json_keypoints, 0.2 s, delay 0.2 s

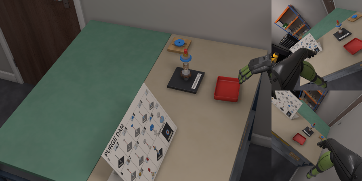R 382 -308 424, 0 -1 -100, 100 1 0, 96, tips 15 -12 123, 21 106 124, 4 106 125, -13 107 122, -28 104 102. L 525 75 364, 0 0 -100, -100 0 0, 96, tips 15 12 123, 21 -106 124, 4 -106 125, -13 -107 122, -28 -104 102. Base. Camera 543 1248 1459, 28 -65 -70, -95 -30 -10
{"right": {"points": [382.3, -306.9, 543.7, 323.8, -308.5, 423.9, 439.8, -307.4, 423.5], "thumb": [14.9, -12.0, 123.1], "index": [21.1, 105.6, 124.2], "middle": [3.9, 106.3, 125.3], "ring": [-12.6, 106.7, 121.6], "little": [-28.2, 104.4, 102.2]}, "left": {"points": [525.2, 75.0, 484.4, 467.0, 75.2, 364.5, 583.0, 75.2, 364.3], "thumb": [15.0, 12.0, 123.1], "index": [21.1, -105.6, 124.2], "middle": [3.9, -106.2, 125.3], "ring": [-12.6, -106.9, 121.5], "little": [-28.2, -104.4, 102.2]}, "base": [0.0, 0.0, 0.000]}

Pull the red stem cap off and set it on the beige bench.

{"right": {"points": [377.8, -307.2, 544.8, 319.8, -308.7, 424.8, 435.8, -307.7, 424.8]}, "left": {"points": [520.8, 74.7, 486.1, 463.1, 75.0, 366.0, 579.1, 74.9, 366.2]}, "base": [28.9, 0.2, 0.057]}
